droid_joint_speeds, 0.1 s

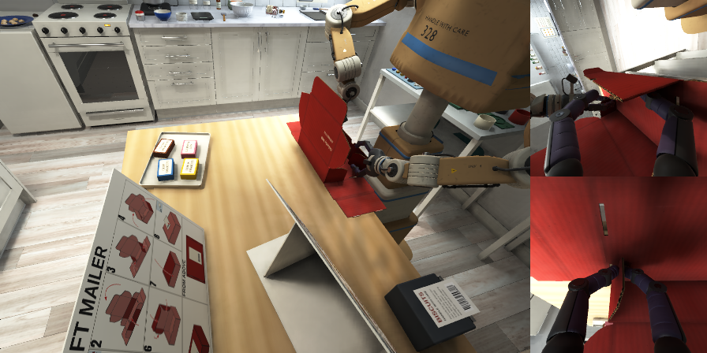R joints 70 7 -113 87 -60 -41 82, 392 -113 862, 38 -3 -92, 7 100 0, 0, tips 0 -6 144, 0 8 145. L joints 29 32 -58 79 -51 14 4, 301 55 894, -7 -87 -49, 20 47 -86, 59, tips 0 38 146, 0 -38 146. Torso joints 640. Base. Camera 859 628 1465, -25 -67 -70, -96 28 6

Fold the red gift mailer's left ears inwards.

[0.00, 0.00, 0.00, 0.00, 0.00, 0.00, 0.00, 1.00, 0.000, 0.000, 0.000, 0.000, 0.000, 0.000, -0.61, 0.50, 0.43, 0.52, 0.65, -0.06, -0.11, 0.53, 0.000, 0.000, 0.010, 0.000, 0.000, 0.000, 0.000, 0.000, 0.000, 0.00]
